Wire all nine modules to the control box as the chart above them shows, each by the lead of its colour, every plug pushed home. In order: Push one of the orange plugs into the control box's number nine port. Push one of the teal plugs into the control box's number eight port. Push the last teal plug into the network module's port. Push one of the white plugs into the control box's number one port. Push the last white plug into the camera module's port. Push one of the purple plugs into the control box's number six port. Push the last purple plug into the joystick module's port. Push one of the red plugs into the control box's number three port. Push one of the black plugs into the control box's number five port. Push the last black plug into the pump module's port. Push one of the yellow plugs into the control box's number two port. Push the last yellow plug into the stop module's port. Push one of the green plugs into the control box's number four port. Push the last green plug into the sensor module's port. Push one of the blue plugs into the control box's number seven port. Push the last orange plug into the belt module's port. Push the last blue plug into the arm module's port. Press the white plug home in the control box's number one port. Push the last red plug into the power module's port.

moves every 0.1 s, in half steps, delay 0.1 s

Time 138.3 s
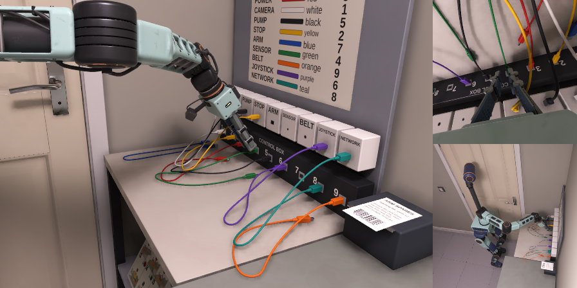C519 R522581493552582526455500589018e459507392

R480446462
R461432471500502503500e493456458
R452422473e491456463
R451420474
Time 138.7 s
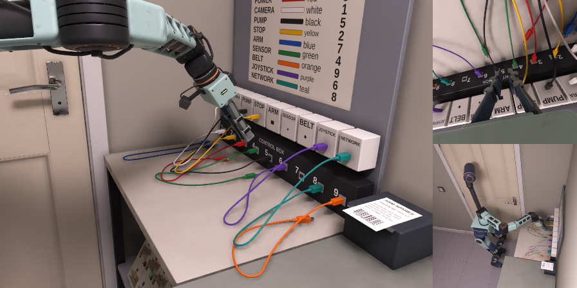C519 R517570484552582526455500589018e458499381

R452422476
R452426479e485452471
R464446484499502501500e488468481
R479466489
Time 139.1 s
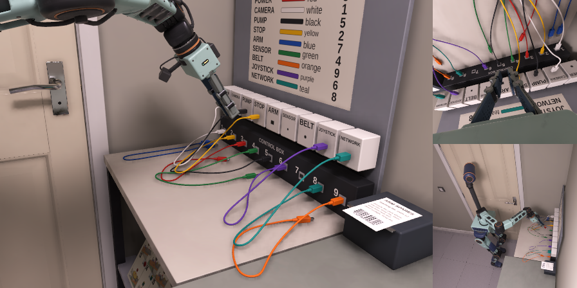C519 R506553479551582526455500589018e455488374

R490484495
R496494498
R499498501
hold
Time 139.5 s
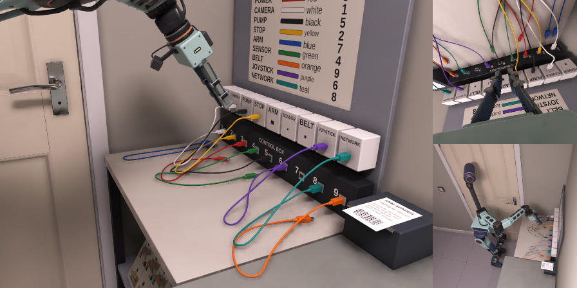C519 R504548477551582525456500590018e454485372

hold
hold
R504518496500500500482
R512538489
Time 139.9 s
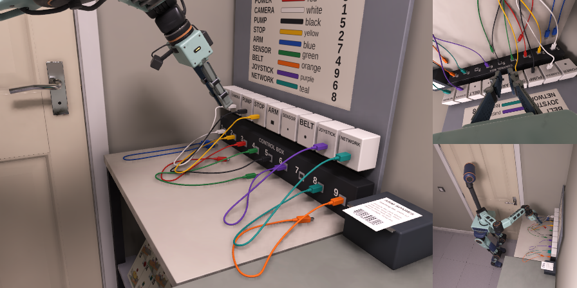C519 R504548477551582525456500590018e454485372

R521564481e507540486
R530582476501502499500
R533596474
R533596474500502500500e505556488
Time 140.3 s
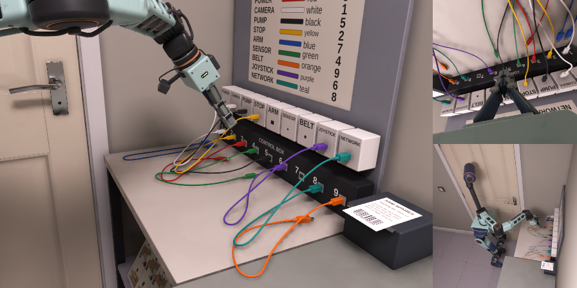C519 R509564473552582525457500590000e455492370

R533596477500502500500e505556493
R532590482500502500518e504556499
R529578496
R524560509
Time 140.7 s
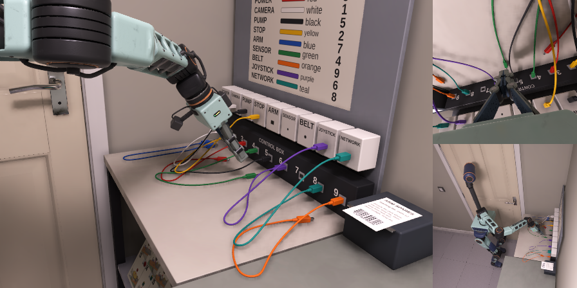C519 R515582469552582524458500591000e456504369

R512534513
R501512513
R498502510
hold
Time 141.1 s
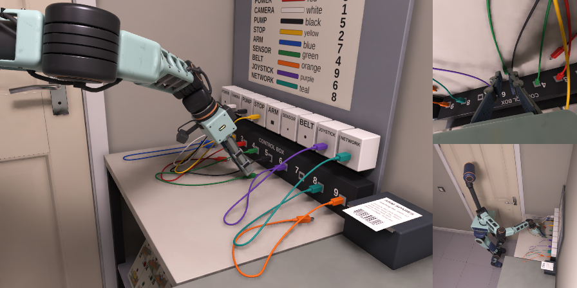C519 R518590471552582524458500591018e457509373

hold
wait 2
R505506503500502500500
R510510505
R508516506
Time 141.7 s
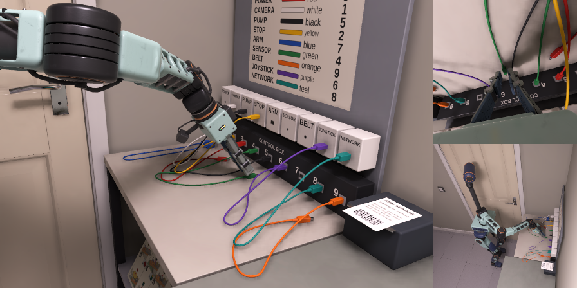C519 R519591472552582524459500591018e458510374

R505516503
R503512500
hold
hold
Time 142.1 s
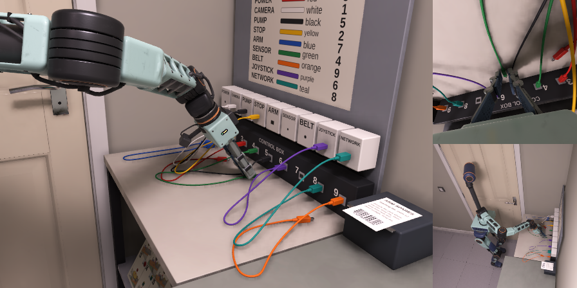C519 R520593473552582524459500591018e458511375

R500502500500500500482
hold
hold
hold
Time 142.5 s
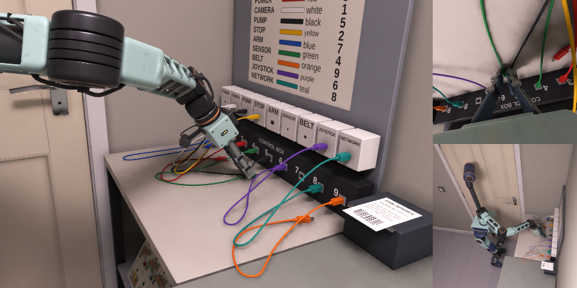C519 R520594473552582524459500591010e458511375

hold
hold
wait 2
R497492497
R490480495
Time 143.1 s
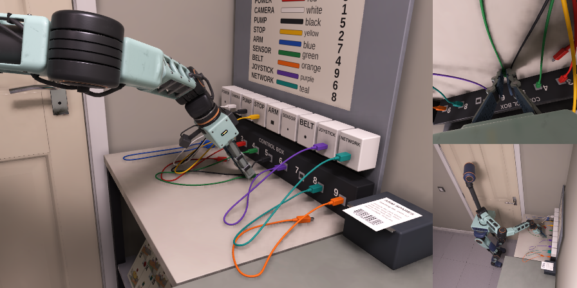C519 R520594473552582524459500591009e458511375

R479460492e498480483
R471446488e494468476
R471448488499500501500e494466478
R478462490e497478487
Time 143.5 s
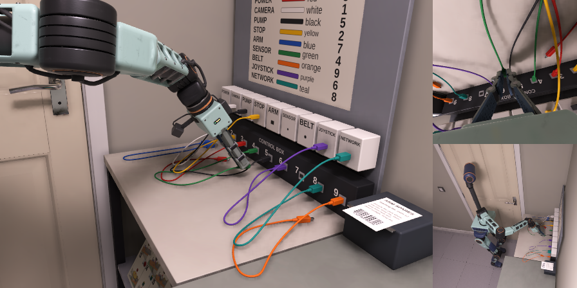C519 R515585470553582524459500591009e457507371

R489482496e498488491
R496494498
hold
R500498500
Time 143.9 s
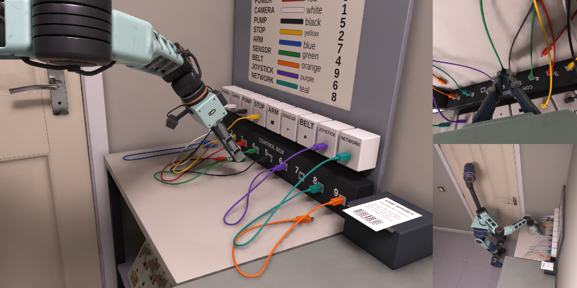C519 R513581469552582523459500591009e456504369

hold
hold
R510488496
R520474493
R535456485500498500500
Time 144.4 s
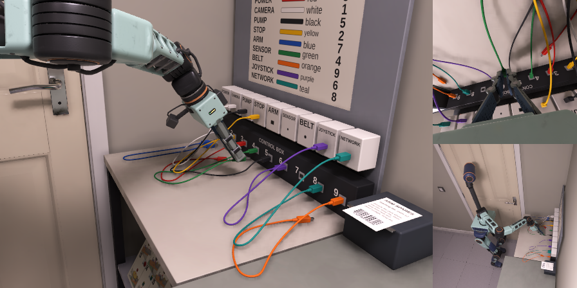C519 R513580469552582523459500591009e456503369

R547442480501496499500e493476483
R554434479501496499500e492474485
R557434479500496500500e495474494
R555446489500496500500e500484506
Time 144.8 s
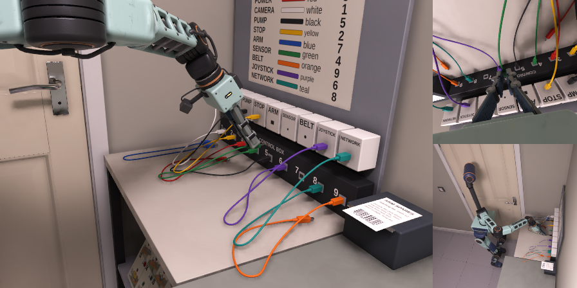C519 R523569465552582525457500590009e455497367

R550464499
R534484505500500497500
R521492506
R510498505
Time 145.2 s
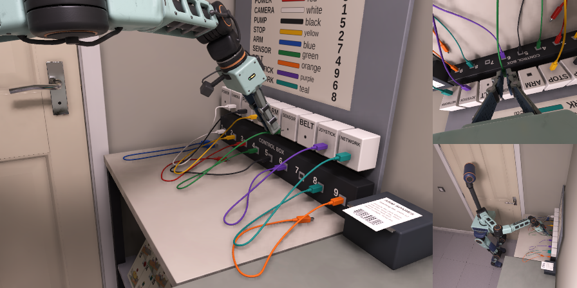C519 R533560464551582526455500589009e455495369

R505500503
hold
hold
hold
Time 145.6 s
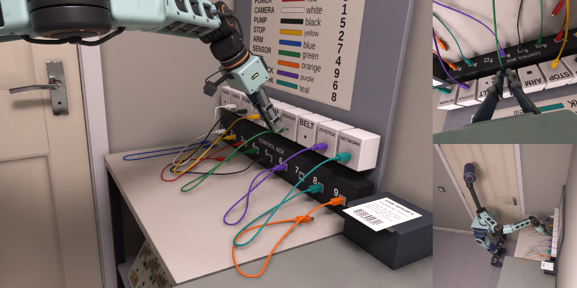C519 R534560465552582526455500590009e456495370

R501502501
R503502503
R505502503500498500500
R510502505
R512502508
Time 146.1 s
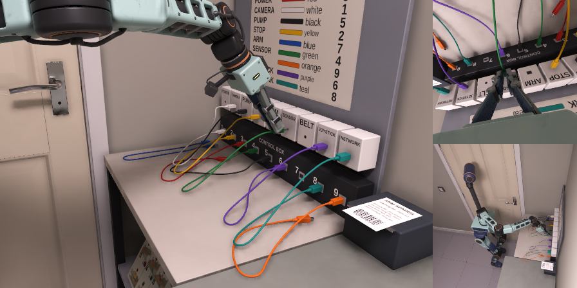C519 R535560466551582526455500589009e456495371

R515500508
R518500508500500500500
R518502508
R519502510
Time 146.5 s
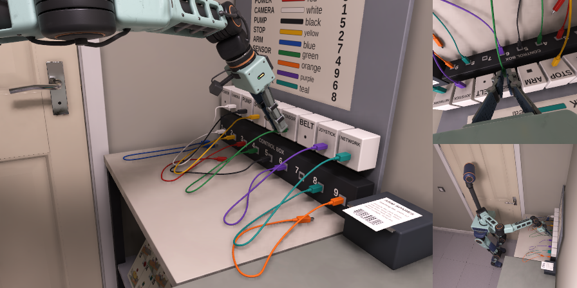C519 R537560467550583526455500589009e457496374

R519502510
R517502507
R514502507
R506502500e499508490
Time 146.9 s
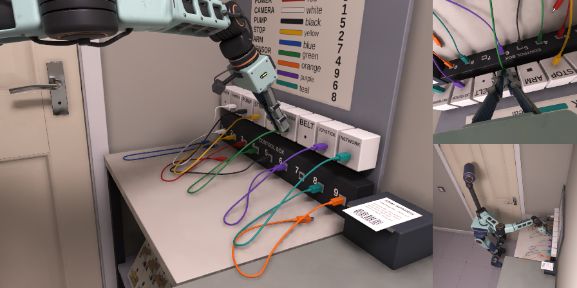C519 R538560468550583525455500589010e457496376

R497502497
hold
hold
R499500499499500501514
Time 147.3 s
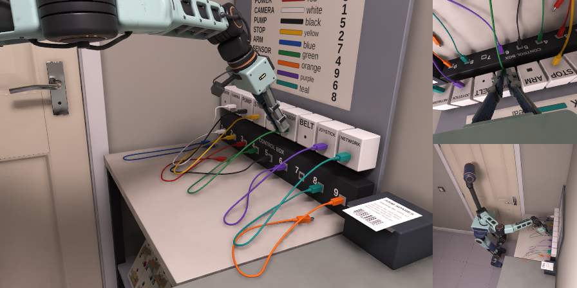C519 R538560468551582526455500589010e457497374

R499500499499500501508
hold
R497500500
hold
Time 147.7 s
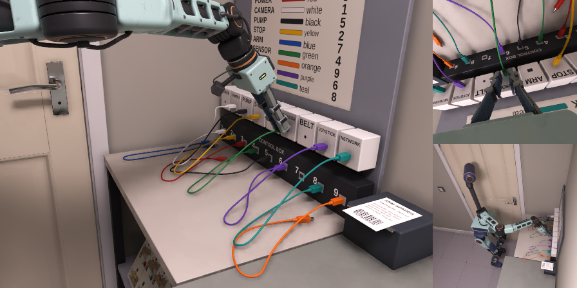C519 R538560467551582526455500589018e457496374

R500500500
hold
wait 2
R493490498
R482480497501500499482
